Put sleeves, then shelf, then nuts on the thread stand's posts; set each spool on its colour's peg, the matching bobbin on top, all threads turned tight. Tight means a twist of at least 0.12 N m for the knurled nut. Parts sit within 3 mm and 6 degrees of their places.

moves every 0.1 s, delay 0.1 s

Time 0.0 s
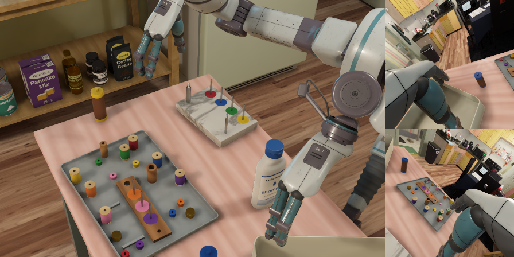C543 R484690523501600500439500421119t521486652i530630654m506630655e539711617 L552689399500600500561500579119t522514652i530370654m506370654e664656359

hold
R500498500 L500498500
R500494500e498500497 L500494500e496508499
R500488501e496497495 L501488500e493511499
R500483500e496492494 L500483500e493508500
R501479500500500500500e496487495 L500479500e493501502
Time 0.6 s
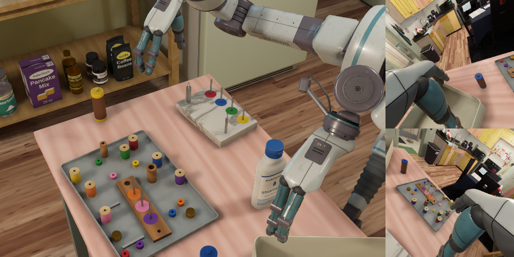C543 R484686524501600500439500420119t521486652i530630654m506630655e538709615 L552684399500600500561500579119t522514652i530370654m506370654e662659359

R501473501e495482494 L500473501e493495503
R500472501e495480495 L501472501499500500500e493493504
R500473501e496479496 L500473500e495490504
R500476500e498480497 L500476500e497488503
R500477500e499481498 L500477500e498486503
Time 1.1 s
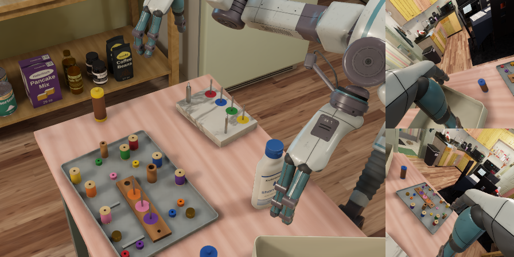C543 R484673524500600499439500420119t521486652i530630654m506630655e536701613 L552671399500600499561501579119t522514652i530370654m506370654e659656360

R500476500e498479498 L500476500e498485504
R500477500500500501500e499480499 L500477500e498486504
R500477500e499481499 L500477501e498486504
R500479501e500482499 L500479501e499486504
R500478501e500480499 L500478500e500484504
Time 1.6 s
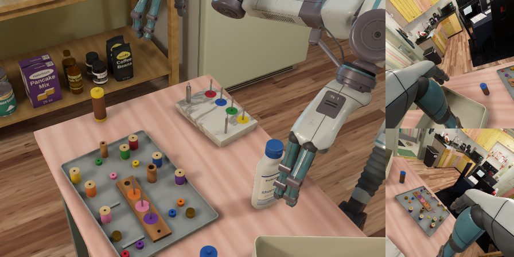C543 R484660524500600499440499420119t521486652i530630654m506630655e535688612 L552657399500600499561501579119t522514652i530370654m506370654e658647363

R501477500e500480499 L501477500e501484505
R501475500499500500500e500478499 L501475500e501483506
R500475500e500477500 L500475500e501482506
R500479501e501480500 L500480500e501484506
R500481501e501481500 L500482501e502487507
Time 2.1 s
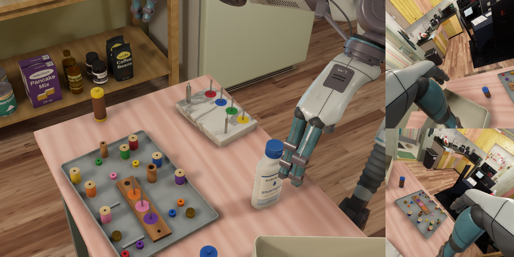C543 R485648524500600499440499420119t521486652i530630654m506630655e535679611 L552646399500600499561501579119t522514652i530370654m506370654e658640365

R500479500e501479500 L500479501499500501500e502486508
R500479500e501478500 L500478500e502486509
R500483500e502480500 L500484499500500500500e502490510
R499487500501500500500e503482501 L499489499e504492511
R499493499e503488500 L499495499501500499500e502499510
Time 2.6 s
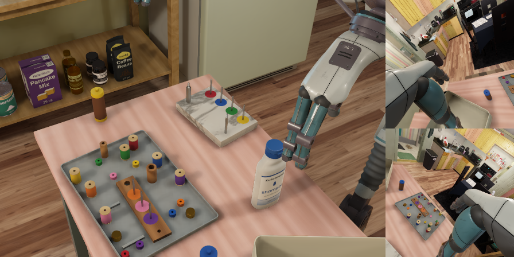C543 R484638524500600499440499420119t521486652i530630654m506630655e536666612 L552635399499600499561501579119t522514652i530370654m506370654e659632371

R499500498501501499500e501496498 L499502498e498509507
L499506498
R499500499500500500500 L498502499500500500500
hold
hold
